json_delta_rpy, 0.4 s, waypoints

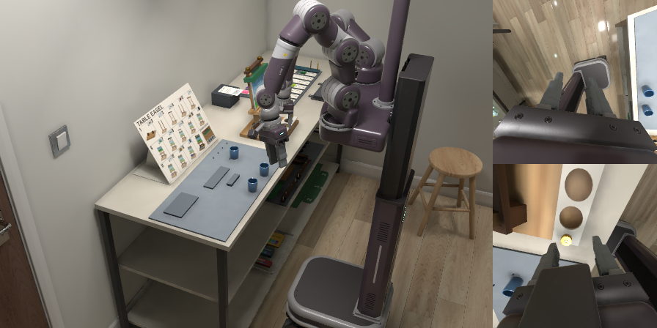R 425 -263 890, 0 -1 -100, -90 -43 0, 60. L 192 411 1160, -25 9 -96, 84 -47 -27, 40. Base. Camera -298 1761 2112, 34 -76 -56, -91 -41 0

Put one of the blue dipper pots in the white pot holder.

{"right": {"position": {"x": -16.0, "y": 164.5, "z": -0.6}, "rotation": {"roll": 0.3, "pitch": -0.1, "yaw": 18.6}}, "left": {"position": {"x": 0.0, "y": 0.8, "z": -0.3}, "rotation": {"roll": -0.1, "pitch": 0.0, "yaw": 0.0}}, "base": {"forward": 0.0, "left": -0.1, "turn_left": 0.0}}
